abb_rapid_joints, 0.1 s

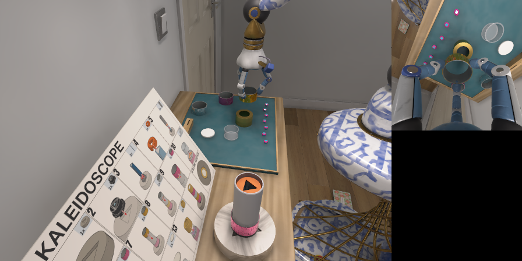R joints -10 18 4 110 -2 52 -13, 468 99 947, 1 0 -100, 88 48 1, 54, tips 0 -34 146, 31 18 146, -30 17 146. Torso joints 498. Base. Camera 158 806 1364, 49 -63 -61, -81 -58 -5
MoveAbsJ [-10.1,18.0,4.4,109.8,-2.1,51.7,-12.9], vmax, fine, tool0;
g_MoveTo 53.5;
Set_thumb [0.0,-33.6,146.0];
Set_index [31.0,17.9,146.1];
Set_middle [-30.2,17.4,146.2];
Set_torso [498.5];
Set_base [0.0,0.0,0.0];

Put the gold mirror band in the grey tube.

MoveAbsJ [-15.2,15.8,6.4,109.4,-2.2,54.6,-5.8], vmax, fine, tool0;
g_MoveTo 38.7;
Set_thumb [0.0,-22.5,142.4];
Set_index [15.8,9.4,141.3];
Set_middle [-15.5,8.7,141.5];
Set_base [0.0,0.1,0.0];
